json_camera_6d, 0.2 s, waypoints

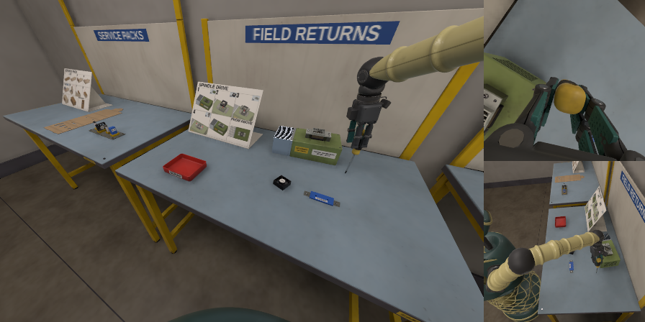R 436 -78 640, 17 80 58, -10 60 -80, 31. Base. Camera 476, 0 -81 -59
{"arm": {"position": [0.436, -0.078, 0.640], "rotation": [0.981, -0.075, -0.179, -0.100, 0.596, -0.797], "gripper": 0.031}, "base": [0.000, 0.000, 0.000]}

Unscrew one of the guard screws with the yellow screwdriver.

{"arm": {"position": [0.438, -0.074, 0.641], "rotation": [0.995, 0.052, -0.087, -0.101, 0.590, -0.801], "gripper": 0.017}, "base": [0.000, 0.000, 0.000]}
